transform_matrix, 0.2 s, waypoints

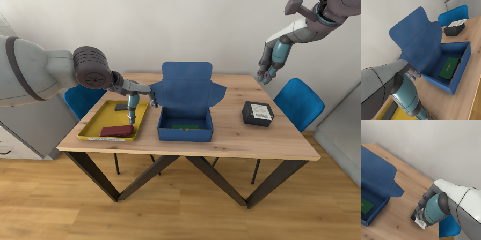R 699 -248 1057, 1 1 -100, 100 0 1, 0, tips 21 50 153, 30 65 155, 6 63 154. L 696 193 890, 3 1 -100, -87 49 -2, 116, tips 21 10 152, 30 -125 155, 5 -126 155. Base. Head 4 42. Camera 259 6 1244, 74 5 -67, 7 -100 0
right matrix: -0.002 1.000 0.008 0.699 1.000 0.002 0.006 -0.248 0.006 0.008 -1.000 1.057; gripper: 0.000; thumb: 0.021 0.050 0.153; index: 0.030 0.065 0.155; middle: 0.006 0.063 0.154
left matrix: -0.487 -0.873 0.025 0.696 -0.873 0.488 0.011 0.193 -0.022 -0.017 -1.000 0.890; gripper: 0.116; thumb: 0.021 0.010 0.152; index: 0.030 -0.125 0.155; middle: 0.005 -0.126 0.155
base: 0.000 0.000 0.000
head: 0.068 0.732

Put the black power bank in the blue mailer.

right matrix: -0.002 1.000 0.006 0.699 1.000 0.002 0.004 -0.248 0.004 0.006 -1.000 1.057; gripper: 0.001; thumb: 0.022 0.052 0.152; index: 0.030 0.062 0.154
left matrix: -0.632 -0.775 0.027 0.704 -0.775 0.632 0.015 0.247 -0.029 -0.011 -1.000 0.886; gripper: 0.118; thumb: 0.021 0.011 0.153; index: 0.030 -0.128 0.155; middle: 0.005 -0.127 0.155
